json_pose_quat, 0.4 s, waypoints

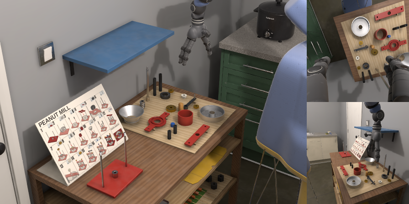R 691 63 1094, 0 0 -100, 0 100 0, 152, tips 0 -92 177, 15 90 178, -15 90 178. Base. Camera -973 1548 2129, 70 -51 -51, -59 -81 -1
{"arm": {"position": [0.691, 0.063, 1.094], "rotation": [0.001, 0.000, -1.000, -0.001], "gripper": 0.152, "thumb": [0.000, -0.092, 0.177], "index": [0.015, 0.090, 0.178], "middle": [-0.015, 0.090, 0.178]}, "base": [0.000, 0.000, 0.000]}

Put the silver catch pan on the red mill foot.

{"arm": {"position": [0.681, 0.064, 1.089], "rotation": [0.001, 0.031, -1.000, -0.001], "gripper": 0.138, "thumb": [0.000, -0.080, 0.177], "index": [0.015, 0.078, 0.178], "middle": [-0.015, 0.078, 0.178]}}
